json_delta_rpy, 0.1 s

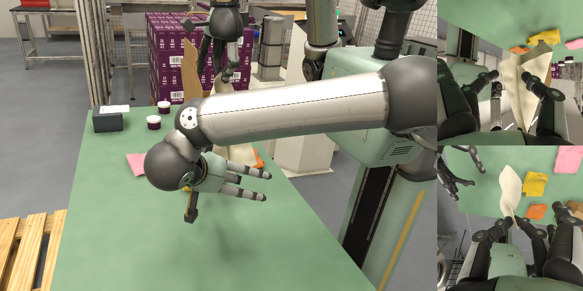R 493 10 380, -5 -1 -100, 25 -97 -1, 0, tips 0 -3 144, 23 78 145, 0 9 149, -23 78 145. L 531 136 199, -54 -63 -56, 76 -65 -1, 40, tips 0 30 145, 23 -103 129, 0 -28 146, -23 -103 129. Base. Camera 708 689 587, -26 -84 -48, -96 27 4

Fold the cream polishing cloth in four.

{"left": {"grip": 0.32}}
